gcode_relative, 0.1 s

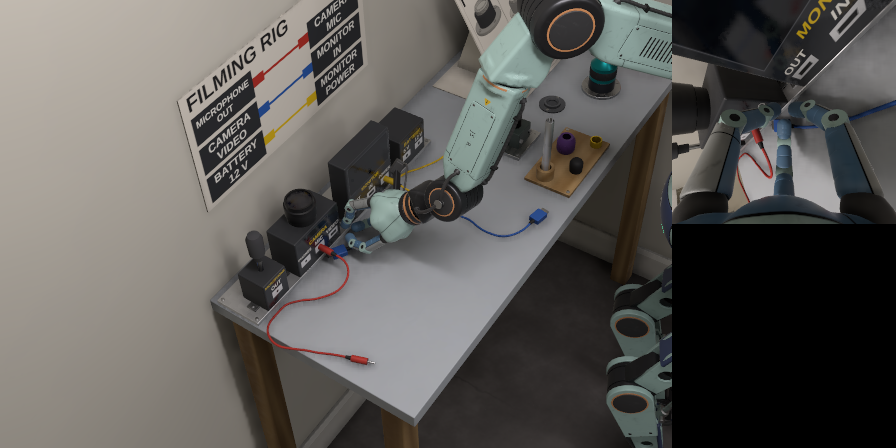R 613 167 38, 77 -14 -62, -61 12 -78, 12, tips 0 -12 147, 12 7 147, -13 8 147. Base. Camera 233 1287 1309, 24 -64 -73, -96 -25 -9

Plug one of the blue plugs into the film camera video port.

G91 G1 X2.0 Y-0.2 Z-6.4 A0.0 B0.0 C0.0 S4.1
M100 (index) -1.1 -0.6 0.1
M100 (middle) 1.2 -1.1 0.1
